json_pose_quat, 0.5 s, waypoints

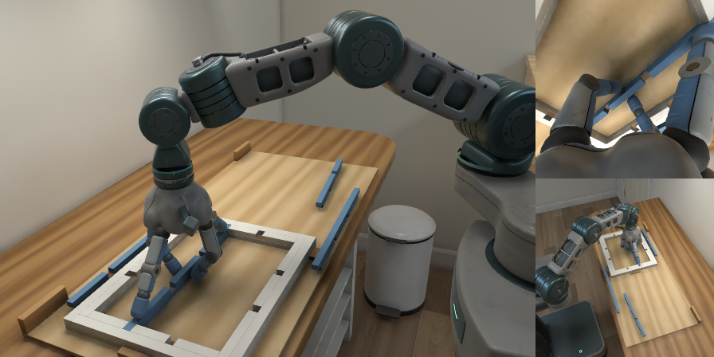R 587 92 28, 0 0 -100, 100 -8 0, 21, tips 0 -20 156, 121 0 141, 0 20 157, -121 0 141. Camera 245 628 481, 31 -85 -43, -95 -32 -3
{"arm": {"position": [0.587, 0.092, 0.028], "rotation": [0.001, -0.735, -0.678, 0.000], "gripper": 0.021, "thumb": [0.000, -0.020, 0.156], "index": [0.121, 0.000, 0.141], "middle": [0.000, 0.020, 0.157], "ring": [-0.121, 0.000, 0.141]}}

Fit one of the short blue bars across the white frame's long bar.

{"arm": {"position": [0.587, 0.093, 0.058], "rotation": [0.001, -0.735, -0.678, -0.001], "gripper": 0.024, "thumb": [0.000, -0.022, 0.157], "index": [0.124, 0.000, 0.138], "middle": [0.000, 0.022, 0.158], "ring": [-0.124, 0.000, 0.139]}}
